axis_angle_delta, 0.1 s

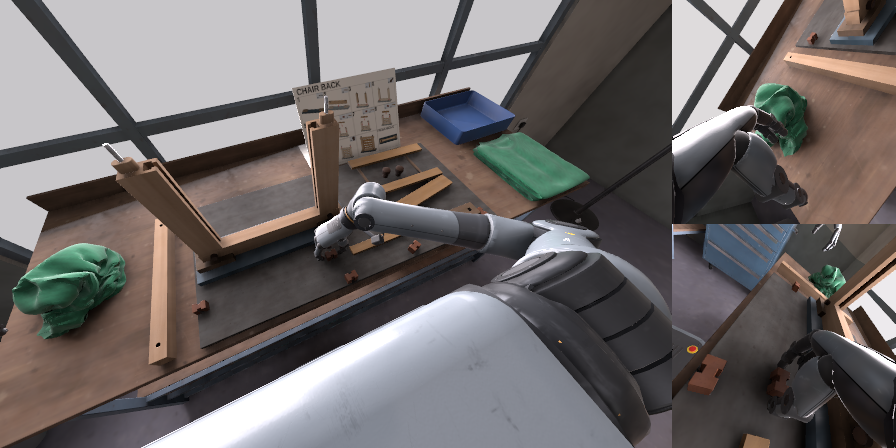R 411 -142 32, 0 0 -100, 19 98 0, 26, tips 17 17 124, 26 75 125, 6 43 74, -13 41 66. L 410 557 173, -14 18 -97, -94 28 19, 80, tips 17 1 123, 28 -94 125, 6 -95 125, -17 -95 121. Base. Head -24 55. Camera 116 -29 632, 52 -23 -82, -41 -91 0

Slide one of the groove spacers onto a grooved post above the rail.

right position: 0.0 0.0 0.9; rotation: 0.05 -0.75 -0.66 0.2; gripper: 2.6; thumb: 0.0 -0.1 0.0; index: 0.0 0.0 0.0; middle: 0.0 0.0 -0.1; ring: 0.0 0.0 0.0
left position: 0.0 0.0 0.0; gripper: 8.0; thumb: 0.0 0.0 0.0; index: 0.0 0.0 0.0; middle: 0.0 0.0 0.0; ring: 0.0 0.0 0.0
base: 0.0 0.0 0.0
